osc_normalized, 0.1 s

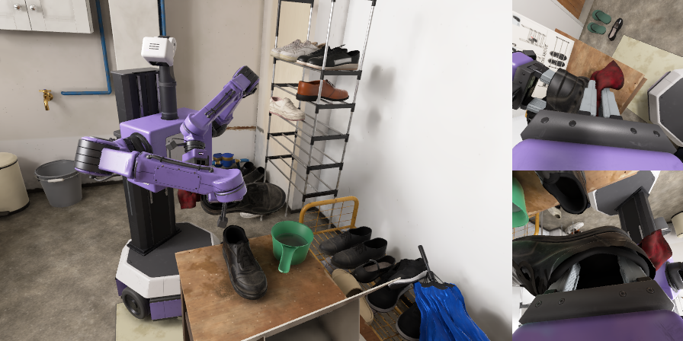R 433 -162 768, -52 56 -64, -72 -69 -1, 69. L 338 -186 778, 40 -45 -80, -81 24 -54, 11. Base. Camera 951 -834 1277, -46 77 -43, 84 54 6

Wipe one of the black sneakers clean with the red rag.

[-0.007, 0.000, 0.007, 0.014, 0.000, 0.000, -1.00, 0.042, 0.098, 0.024, 0.000, 0.000, 0.000, 0.87, 0.000, 0.000, 0.000]
